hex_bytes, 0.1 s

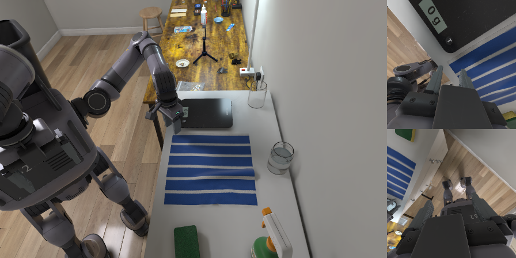R -345 439 279, 0 100 0, -74 0 -67, 94. L -120 660 597, 0 100 0, 68 0 -73, 42. Camera 1666, -5 75 66, 100 6 0

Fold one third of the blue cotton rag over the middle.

8008008008008008000008058038848008008008E2
